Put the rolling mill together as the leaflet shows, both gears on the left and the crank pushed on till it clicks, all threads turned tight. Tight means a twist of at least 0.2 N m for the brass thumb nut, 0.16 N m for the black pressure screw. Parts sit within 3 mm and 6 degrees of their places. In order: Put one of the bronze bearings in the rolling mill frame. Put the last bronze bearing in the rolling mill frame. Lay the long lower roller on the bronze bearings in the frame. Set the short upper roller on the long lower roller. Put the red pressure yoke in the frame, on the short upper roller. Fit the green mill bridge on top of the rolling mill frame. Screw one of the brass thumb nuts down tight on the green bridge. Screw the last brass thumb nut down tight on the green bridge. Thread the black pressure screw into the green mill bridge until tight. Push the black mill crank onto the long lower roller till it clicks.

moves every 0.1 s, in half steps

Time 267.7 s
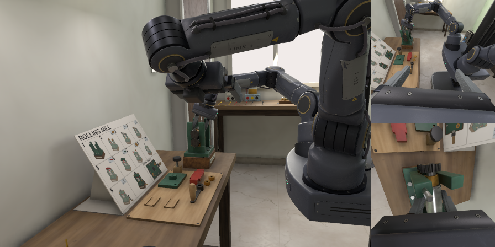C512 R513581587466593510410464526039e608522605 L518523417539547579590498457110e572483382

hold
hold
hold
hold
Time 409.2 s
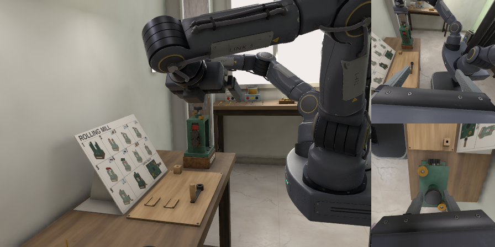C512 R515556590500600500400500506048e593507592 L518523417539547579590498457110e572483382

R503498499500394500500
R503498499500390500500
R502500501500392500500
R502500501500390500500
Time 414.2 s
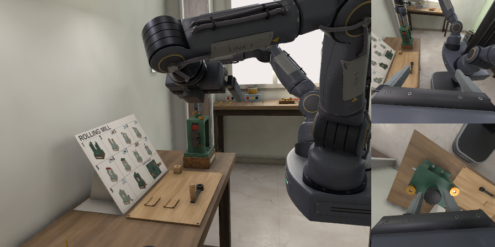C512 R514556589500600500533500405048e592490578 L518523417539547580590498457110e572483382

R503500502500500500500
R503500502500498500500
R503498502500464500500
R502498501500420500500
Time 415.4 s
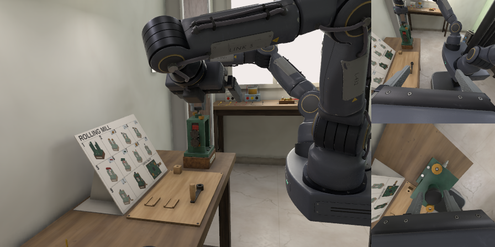C512 R515556590500600500585500553048e593496585 L518523417539547580590498457110e572483382

R502498501500392500500
R503500499500392500500
R503500499500390500500
R503498499500390500500
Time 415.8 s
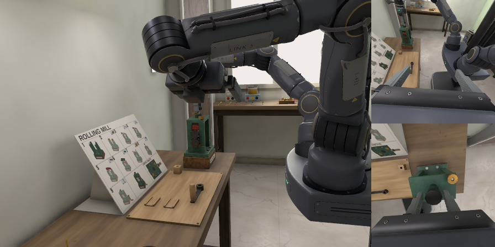C512 R515556589500600500520500598048e593499587 L518523417539547579590498457110e572483382

R502498501500394500500
R502500501500392500500
R503498499500392500500
R503498499500390500500
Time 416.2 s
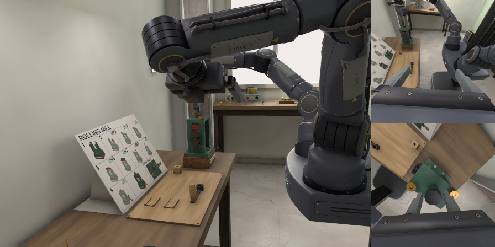C512 R515556590500600500443500582048e593502589 L518523417539547579590498457110e572483382

R503500499500392500500
R502500501500392500500e495524513
R503498499500394500500
R502500501500392500500
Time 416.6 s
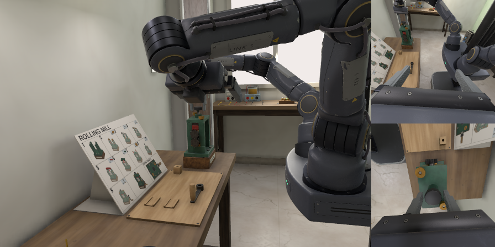C512 R515556590500600500401500517048e593506592 L518523417539547579590498457110e572483382

R503498499500390500500
R503498499500390500500
R503498499500392500500
R502500501501392498500
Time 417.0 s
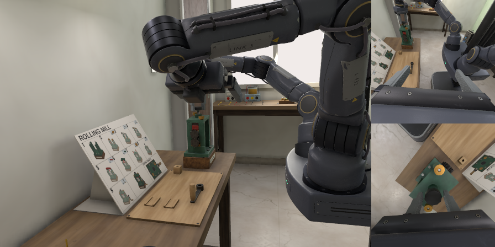C512 R515556590500600500420500440048e592509594 L518523417539547579590498457110e572483382

R502500501501394498500
R501498498500394500500
R503498499500426500500
hold
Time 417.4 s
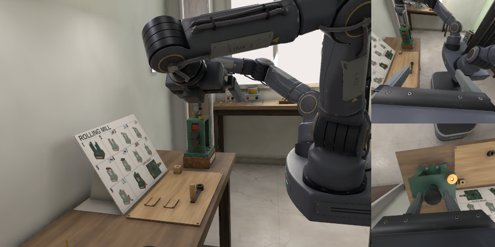C512 R515556590500600500470500405048e591512595 L518523417539547579590498457110e572483382

R502500501500494500500
R502498501500500500487
hold
hold
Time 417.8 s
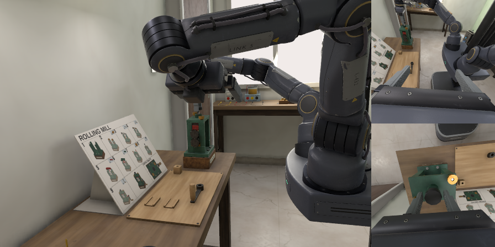C512 R515556590500600500471500404046e591512595 L518523417539547579590498457110e572483382

R503500499
hold
R503500499500500500495
R503500499500504500500
R503500499500536500500
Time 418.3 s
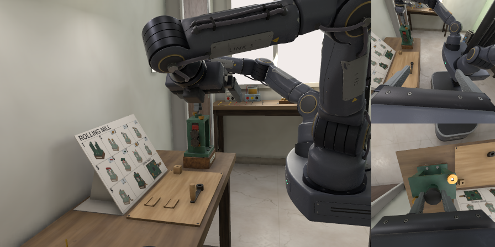C512 R515556590500600500467500406038e591512595 L518523417539547579590498457110e572483382

R503500499500578500500
R503500499500602500500e499494497
R503500499500608500500
R503500499500608500500
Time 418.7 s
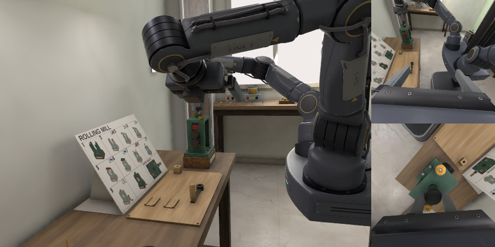C512 R515556590500600500412500452038e592510594 L518523417539547579590498457110e572483382

R503500499500610500500
R503500499500610500500
R503500499502608501500
R501500498502610501500
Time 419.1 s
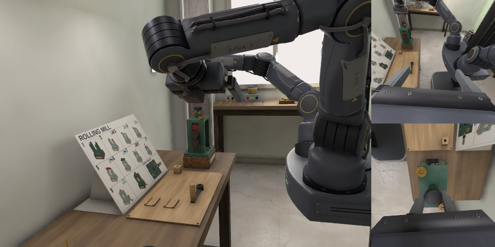C512 R515556590500600501405500531038e593506592 L518523417539547579590498457110e572483382

R501500498500608500500
R501500498499610502500
R503500499499610502500
R503500499500608500500
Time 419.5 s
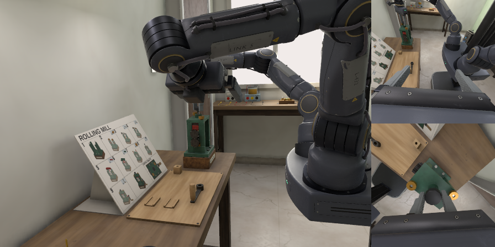C512 R515556590500600500457500590038e593503590 L518523417539547579590498457110e572483382

R503500499500610500500e498490492
R503500499500608500500
R501500498500610500500
R501500498500606500500
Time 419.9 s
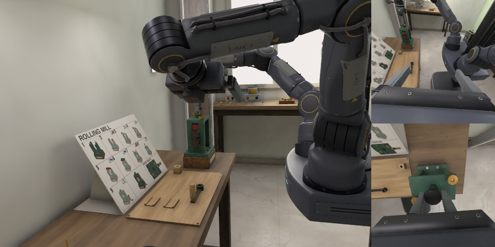C512 R515556590500600500536500593038e593500588 L518523417539547579590498457110e572483382

R503500499500608500500
R503500499500610500500
R503500499500610500500
R503500499500608500500
